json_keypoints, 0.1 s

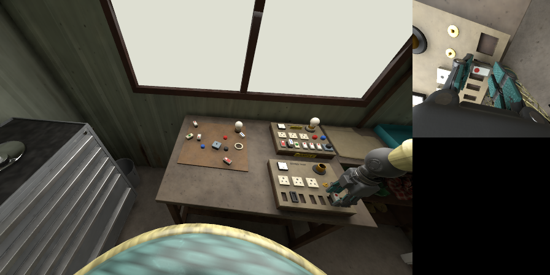R 483 -460 92, 0 0 -100, -100 -8 0, 44. Base. Camera 130 13 691, 70 12 -71, 17 -99 0
{"arm": {"points": [482.5, -459.0, 211.6, 514.8, -457.0, 91.7, 451.1, -462.0, 91.5]}, "base": [0.0, 0.0, 0.000]}

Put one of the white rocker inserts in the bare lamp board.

{"arm": {"points": [482.2, -458.4, 210.6, 508.9, -456.8, 90.7, 456.6, -460.9, 90.5]}}
